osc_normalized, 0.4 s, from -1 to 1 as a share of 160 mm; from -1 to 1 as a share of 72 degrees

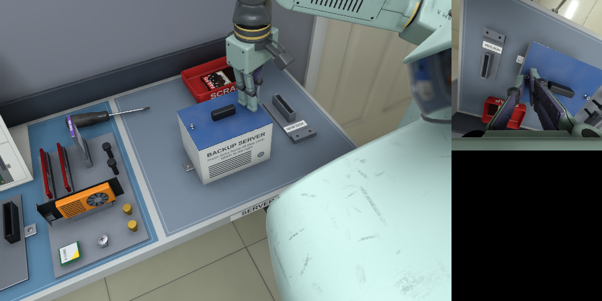R 581 -6 132, 0 0 -100, -35 94 0, 8. Camera 104 249 611, 60 -24 -77, -42 -91 -4

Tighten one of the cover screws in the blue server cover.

[-0.006, -0.033, -0.001, -0.001, 0.000, -0.717, 1.00]
